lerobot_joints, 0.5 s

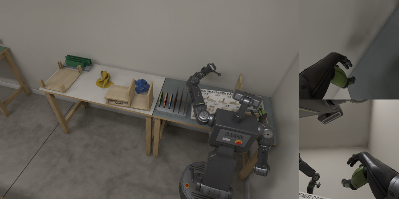R joints -29 11 15 137 -21 48 67, 295 -172 295, 69 68 24, -18 -17 97, 50, tips 15 14 124, 23 80 125, 6 79 125, -10 40 66, -21 39 60. L joints 108 27 -110 62 74 -66 24, 681 269 232, -1 41 -91, -99 11 6, 32, tips 15 -23 125, 24 -70 126, 6 -70 125, -10 -40 66, -21 -39 60. Torso joints 459. Base. Camera -1008 340 1528, 67 19 -71, 28 -96 1
{"right_j1.pos": -28.9, "right_j2.pos": 10.6, "right_j3.pos": 14.6, "right_j4.pos": 137.1, "right_j5.pos": -21.0, "right_j6.pos": 48.4, "right_j7.pos": 67.0, "right_grip.pos": 52, "right_thumb_x.pos": 15.1, "right_thumb_y.pos": 14.0, "right_thumb_z.pos": 124.4, "right_index_x.pos": 23.3, "right_index_y.pos": 79.6, "right_index_z.pos": 124.9, "right_middle_x.pos": 6.2, "right_middle_y.pos": 79.2, "right_middle_z.pos": 124.8, "right_ring_x.pos": -9.8, "right_ring_y.pos": 40.2, "right_ring_z.pos": 65.9, "right_little_x.pos": -21.0, "right_little_y.pos": 38.7, "right_little_z.pos": 59.8, "left_j1.pos": 108.0, "left_j2.pos": 27.5, "left_j3.pos": -110.4, "left_j4.pos": 61.8, "left_j5.pos": 74.1, "left_j6.pos": -66.0, "left_j7.pos": 24.3, "left_grip.pos": 33, "left_thumb_x.pos": 14.6, "left_thumb_y.pos": -23.1, "left_thumb_z.pos": 124.6, "left_index_x.pos": 23.6, "left_index_y.pos": -70.2, "left_index_z.pos": 125.7, "left_middle_x.pos": 6.4, "left_middle_y.pos": -70.4, "left_middle_z.pos": 125.4, "left_ring_x.pos": -9.8, "left_ring_y.pos": -40.2, "left_ring_z.pos": 65.7, "left_little_x.pos": -21.3, "left_little_y.pos": -39.3, "left_little_z.pos": 59.6, "t1.pos": 458.9, "forward.pos": 0.0, "left.pos": 0.0, "turn_left.pos": 0.0}

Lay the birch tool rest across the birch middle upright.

{"right_j1.pos": -29.0, "right_j2.pos": 10.5, "right_j3.pos": 14.6, "right_j4.pos": 136.9, "right_j5.pos": -21.0, "right_j6.pos": 48.8, "right_j7.pos": 66.8, "right_grip.pos": 53, "right_thumb_x.pos": 15.2, "right_thumb_y.pos": 14.1, "right_thumb_z.pos": 124.3, "right_index_x.pos": 23.3, "right_index_y.pos": 79.6, "right_index_z.pos": 124.9, "right_middle_x.pos": 6.8, "right_middle_y.pos": 79.1, "right_middle_z.pos": 124.7, "right_ring_x.pos": -9.9, "right_ring_y.pos": 40.3, "right_ring_z.pos": 65.5, "right_little_x.pos": -20.8, "right_little_y.pos": 38.6, "right_little_z.pos": 59.8, "left_j1.pos": 108.2, "left_j2.pos": 22.2, "left_j3.pos": -103.5, "left_j4.pos": 58.2, "left_j5.pos": 78.9, "left_j6.pos": -58.8, "left_j7.pos": 5.5, "left_grip.pos": 33, "left_thumb_x.pos": 14.5, "left_thumb_y.pos": -23.1, "left_thumb_z.pos": 124.4, "left_index_x.pos": 23.6, "left_index_y.pos": -70.2, "left_index_z.pos": 125.7, "left_middle_x.pos": 6.4, "left_middle_y.pos": -70.0, "left_middle_z.pos": 125.5, "left_ring_x.pos": -9.9, "left_ring_y.pos": -40.2, "left_ring_z.pos": 65.8, "left_little_x.pos": -21.1, "left_little_y.pos": -39.3, "left_little_z.pos": 59.7, "t1.pos": 460.5, "forward.pos": 0.0, "left.pos": 0.0, "turn_left.pos": 0.0}
